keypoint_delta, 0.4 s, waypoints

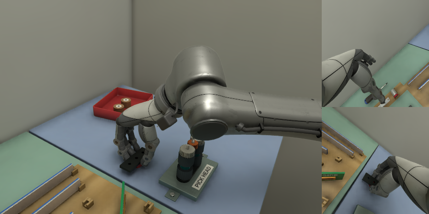R -34 345 410, 0 100 0, -85 0 52, 23, tips 15 31 134, 25 70 135, 6 71 135, -11 70 132. L -328 120 156, 0 100 0, 74 0 -68, 104, tips 9 10 133, 25 -112 135, 6 -113 135, -11 -113 131. Base. Camera 1220, 3 48 88, 100 -5 0

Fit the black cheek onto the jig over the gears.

R501477499487501509512501494t501511497i499493498m500497499r500497499 L500500500500500500500500500 B500500500
